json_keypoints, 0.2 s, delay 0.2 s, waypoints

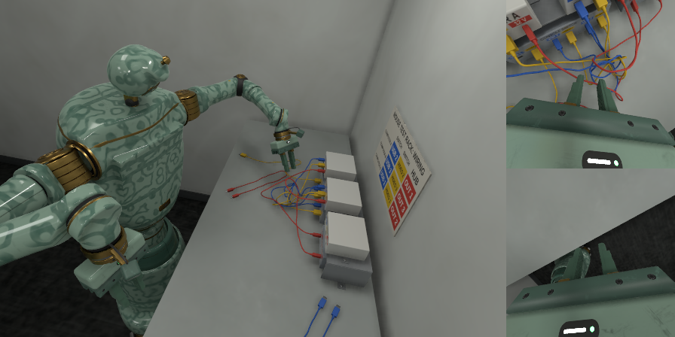R 423 -363 252, 17 0 -98, 0 -100 0, 30. L 499 366 128, 46 -21 -86, -42 -91 0, 26. Base. Camera 736 -525 793, -33 73 -60, 89 46 7
{"right": {"points": [402.2, -362.4, 370.2, 423.2, -338.0, 251.9, 423.0, -387.7, 252.1]}, "left": {"points": [443.8, 391.5, 231.2, 489.5, 345.2, 127.7, 508.7, 386.7, 127.7]}, "base": [0.0, 0.0, 0.000]}

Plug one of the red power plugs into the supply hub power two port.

{"right": {"points": [401.9, -362.3, 370.1, 423.3, -338.1, 251.9, 423.0, -387.8, 252.1]}, "left": {"points": [416.9, 369.9, 213.4, 427.4, 305.9, 109.9, 466.8, 329.2, 109.6]}, "base": [0.2, 0.1, -0.001]}
